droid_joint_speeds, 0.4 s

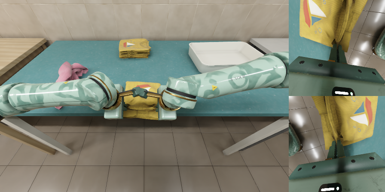R joints 114 29 -106 126 -144 86 167, 494 -59 32, 40 14 -90, 91 0 41, 4. L joints 90 36 -82 128 88 -108 33, 498 85 34, 41 -14 -90, -91 -1 -42, 4. Torso joints 169. Base. Head 0 49. Camera 225 0 417, 66 0 -75, 0 -100 0

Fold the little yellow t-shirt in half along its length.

[-0.01, 0.01, 0.06, -0.05, 0.20, -0.01, -0.11, 0.83, 0.04, -0.01, 0.02, -0.06, 0.20, 0.01, -0.04, 0.83, 0.000, 0.000, 0.000, 0.000, 0.00, 0.00]
